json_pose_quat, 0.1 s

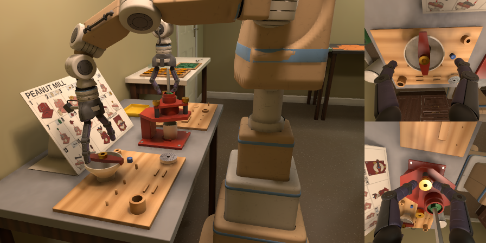R 392 -44 187, 0 0 -100, -100 -10 0, 33, tips 0 -25 147, 0 24 147. L 481 322 113, -11 0 -99, -1 -100 0, 126, tips 0 72 146, 0 -71 147. Base. Camera 65 969 478, 23 -90 -37, -97 -24 -2
{"right": {"position": [0.392, -0.044, 0.187], "rotation": [0.001, -0.741, 0.671, 0.001], "gripper": 0.033, "thumb": [0.000, -0.025, 0.147], "index": [0.000, 0.024, 0.147]}, "left": {"position": [0.481, 0.322, 0.113], "rotation": [0.001, -0.999, 0.005, 0.054], "gripper": 0.126, "thumb": [0.000, 0.072, 0.146], "index": [0.000, -0.071, 0.147]}, "base": [0.000, 0.000, 0.000]}

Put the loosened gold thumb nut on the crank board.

{"right": {"position": [0.392, -0.043, 0.187]}, "left": {"index": [0.000, -0.072, 0.147]}}
